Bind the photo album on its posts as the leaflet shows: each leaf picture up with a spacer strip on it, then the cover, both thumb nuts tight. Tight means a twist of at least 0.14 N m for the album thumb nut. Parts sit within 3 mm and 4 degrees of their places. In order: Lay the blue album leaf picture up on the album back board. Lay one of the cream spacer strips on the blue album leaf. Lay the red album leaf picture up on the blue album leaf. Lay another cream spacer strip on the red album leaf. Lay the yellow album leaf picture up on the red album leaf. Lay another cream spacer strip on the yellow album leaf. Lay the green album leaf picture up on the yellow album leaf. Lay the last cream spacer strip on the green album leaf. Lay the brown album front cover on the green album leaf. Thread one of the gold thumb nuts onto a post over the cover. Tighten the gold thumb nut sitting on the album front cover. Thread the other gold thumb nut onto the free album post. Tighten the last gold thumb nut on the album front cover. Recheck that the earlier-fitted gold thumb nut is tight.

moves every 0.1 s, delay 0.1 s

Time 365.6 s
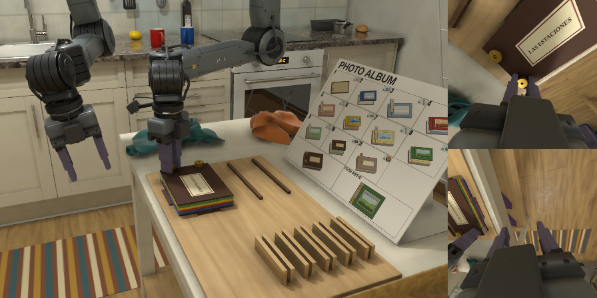C523 R429598441519598508409521463060e412542527 L468608466500600500442500418021e525544524

L500501500500547500500
L500501500500554500500
L500501500500558500500
L500501500500559500500
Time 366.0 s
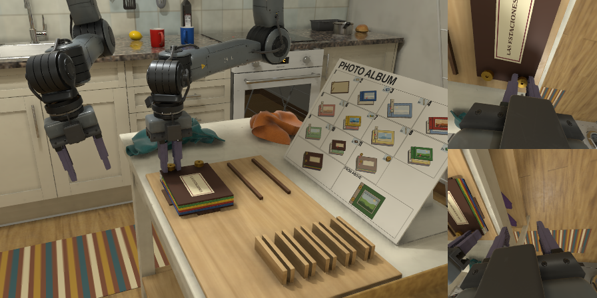C523 R429598441519598508409521463060e412543527 L467608466500600500401500483021e528544527

L500501501500558500500
L500501501500558500500
L500501500500558500500
L501501500500558500500
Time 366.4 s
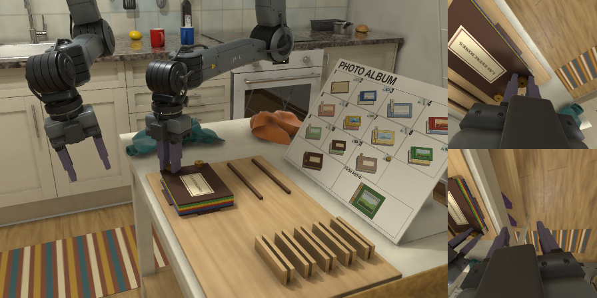C523 R429598441519598508409521463060e412543527 L467608466500600500424500565021e530544530

L501501500500559500500
L501501500500559500500
L501501500500558500500
L501501500500558500500
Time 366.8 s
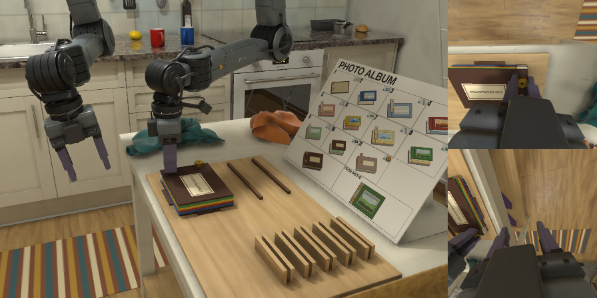C523 R429598441519598508409521463060e412543527 L467608466500600500492500600021e530543530

L501501500500558500500
L501501499500558500500
L501501499500558500500
L501501499499558500500
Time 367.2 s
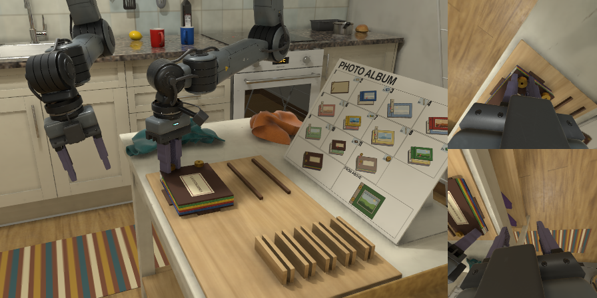C523 R429598441519598508409521463060e412543527 L467608466500600500572500569021e529544530

L501501499499558500500
L501501499500558500500
L500501499500558500500
L500501499500558500500e495501490
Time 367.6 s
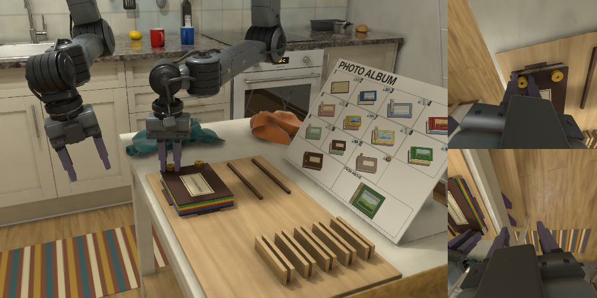C523 R429598441519598508409521463060e412543527 L467608466500600500597500477021e525544526

L500501499500558500500
L500501499500559500500e497501490
L500501499500559500500e498500493
L500501499500557500500e499500493
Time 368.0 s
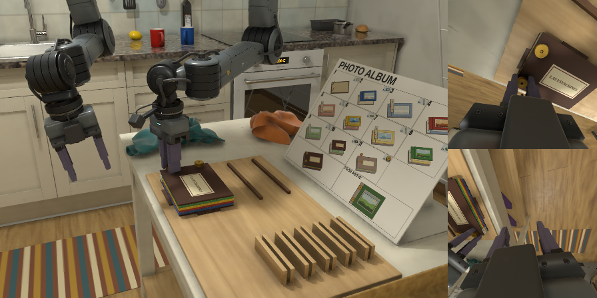C523 R429598441519598508409521463060e412542527 L468608466500600500543500410021e523544523

L499501499500549500500e499500494
L499501499500539500510
L499501500500522500508
L499501500500507500500
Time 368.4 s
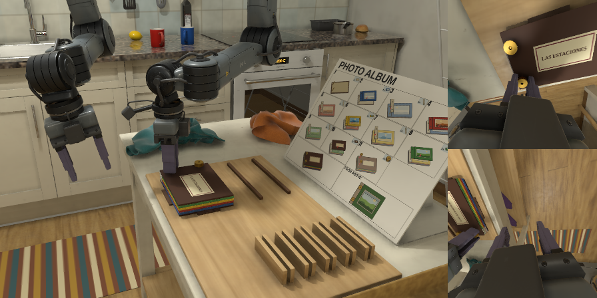C523 R429598441519598508409521463060e412542527 L468608466500600500487500401021e522544520

hold
hold
hold
hold
hold
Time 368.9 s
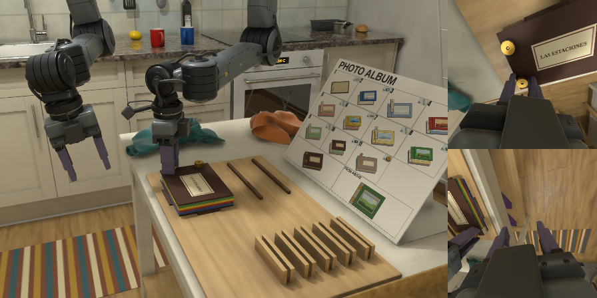C523 R429598441519598508409521463060e412542527 L467608466500600500486500401029e522545520

hold
L500500500500485500500
L500500500500468500500
L501500500500455500500
L501499500500447500500
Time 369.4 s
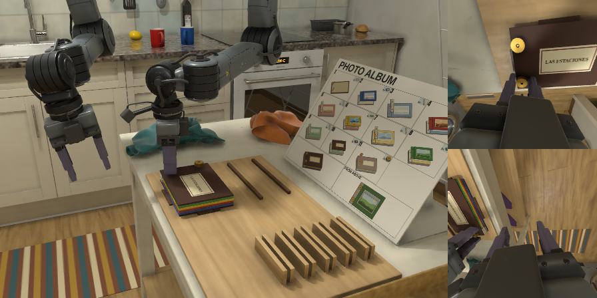C523 R429598441519598508409521463060e412542527 L467608466500600501529500404029e523544523

L500499500499444500500
L500500500499443500500
L500500500499443500500
L500500500500443500500
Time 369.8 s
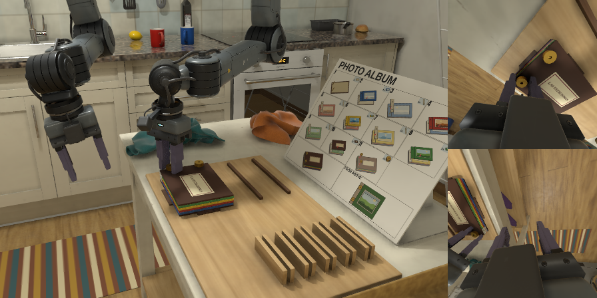C523 R429598441519598508409521463060e412542527 L468608466500600500592500461029e527544527

L500500501500444500500
L500500500499444500500
L500500500499444500500
L500500500500443500500
